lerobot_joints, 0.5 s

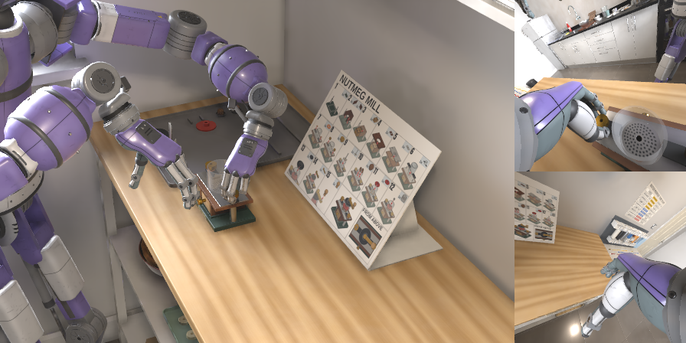R joints 89 50 -61 124 -123 95 -116, 457 -154 316, 0 0 -100, 100 0 0, 96, tips 15 -12 123, 21 106 124, 4 106 125, -13 107 122. L joints 77 48 -81 77 114 -69 -69, 444 191 91, -16 1 -99, 0 100 1, 23, tips 15 -28 125, 24 -65 125, 6 -66 125, -10 -40 65. Torso joints 517. Base. Camera 1050 -1220 1120, -31 79 -54, 93 36 0
{"right_j1.pos": 88.7, "right_j2.pos": 50.4, "right_j3.pos": -61.1, "right_j4.pos": 123.7, "right_j5.pos": -122.5, "right_j6.pos": 95.3, "right_j7.pos": -116.5, "right_grip.pos": 100, "right_thumb_x.pos": 14.9, "right_thumb_y.pos": -12.0, "right_thumb_z.pos": 123.1, "right_index_x.pos": 21.1, "right_index_y.pos": 105.7, "right_index_z.pos": 124.2, "right_middle_x.pos": 4.0, "right_middle_y.pos": 106.3, "right_middle_z.pos": 125.3, "right_ring_x.pos": -12.5, "right_ring_y.pos": 106.7, "right_ring_z.pos": 121.6, "left_j1.pos": 77.1, "left_j2.pos": 48.1, "left_j3.pos": -80.8, "left_j4.pos": 77.4, "left_j5.pos": 113.8, "left_j6.pos": -68.7, "left_j7.pos": -68.9, "left_grip.pos": 23, "left_thumb_x.pos": 14.9, "left_thumb_y.pos": -27.7, "left_thumb_z.pos": 124.5, "left_index_x.pos": 24.3, "left_index_y.pos": -64.8, "left_index_z.pos": 125.2, "left_middle_x.pos": 6.1, "left_middle_y.pos": -65.7, "left_middle_z.pos": 125.4, "left_ring_x.pos": -10.0, "left_ring_y.pos": -39.8, "left_ring_z.pos": 65.3, "t1.pos": 517.2, "forward.pos": 0.0, "left.pos": 0.0, "turn_left.pos": 0.0}

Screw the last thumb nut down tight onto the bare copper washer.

{"right_j1.pos": 88.9, "right_j2.pos": 50.4, "right_j3.pos": -61.0, "right_j4.pos": 123.7, "right_j5.pos": -122.4, "right_j6.pos": 95.4, "right_j7.pos": -116.6, "right_grip.pos": 100, "right_thumb_x.pos": 14.9, "right_thumb_y.pos": -12.0, "right_thumb_z.pos": 123.1, "right_index_x.pos": 21.1, "right_index_y.pos": 105.6, "right_index_z.pos": 124.3, "right_middle_x.pos": 3.9, "right_middle_y.pos": 106.3, "right_middle_z.pos": 125.3, "right_ring_x.pos": -12.6, "right_ring_y.pos": 106.7, "right_ring_z.pos": 121.6, "left_j1.pos": 77.1, "left_j2.pos": 49.7, "left_j3.pos": -80.9, "left_j4.pos": 79.5, "left_j5.pos": 113.8, "left_j6.pos": -65.9, "left_j7.pos": -65.7, "left_grip.pos": 6, "left_thumb_x.pos": 15.7, "left_thumb_y.pos": -39.3, "left_thumb_z.pos": 121.1, "left_index_x.pos": 23.0, "left_index_y.pos": -59.5, "left_index_z.pos": 123.1, "left_middle_x.pos": 5.7, "left_middle_y.pos": -59.8, "left_middle_z.pos": 122.5, "left_ring_x.pos": -10.1, "left_ring_y.pos": -39.9, "left_ring_z.pos": 62.6, "t1.pos": 516.1, "forward.pos": 0.0, "left.pos": -0.1, "turn_left.pos": 0.0}
